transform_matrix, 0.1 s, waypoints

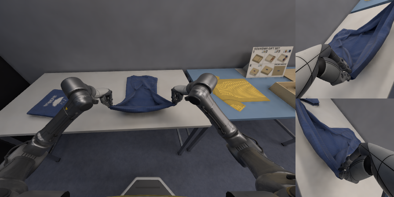R 566 -172 166, 0 0 -100, 82 57 0, 0, tips 17 44 135, 26 55 136, 5 53 136, -11 51 131. L 545 238 166, 0 0 -100, -90 44 0, 0, tips 17 -43 135, 26 -56 136, 4 -53 135, -12 -51 131. Base. Head 0 46. Camera 135 1 646, 69 0 -72, 0 -100 0
right matrix: -0.566 0.824 0.005 0.566 0.824 0.566 -0.001 -0.172 -0.004 0.003 -1.000 0.166; gripper: 0.000; thumb: 0.017 0.044 0.135; index: 0.026 0.055 0.136; middle: 0.005 0.053 0.136; ring: -0.011 0.051 0.131
left matrix: -0.440 -0.898 0.002 0.545 -0.898 0.440 -0.001 0.238 0.000 -0.002 -1.000 0.166; gripper: 0.000; thumb: 0.017 -0.043 0.135; index: 0.026 -0.056 0.136; middle: 0.004 -0.053 0.135; ring: -0.012 -0.051 0.131
base: 0.000 0.000 0.000
head: 0.002 0.804

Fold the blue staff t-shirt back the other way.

right matrix: -0.605 0.796 0.000 0.552 0.796 0.605 -0.002 -0.173 -0.001 -0.001 -1.000 0.160; thumb: 0.023 0.084 0.113; index: 0.019 0.032 0.124; middle: 0.006 0.040 0.128; ring: -0.011 0.052 0.131
left matrix: -0.482 -0.876 0.002 0.531 -0.876 0.482 0.002 0.233 -0.003 -0.001 -1.000 0.159; gripper: 0.001; thumb: 0.023 -0.083 0.113; index: 0.019 -0.031 0.124; middle: 0.006 -0.044 0.129; ring: -0.012 -0.052 0.131
base: -0.001 0.000 0.000
head: 0.014 0.806
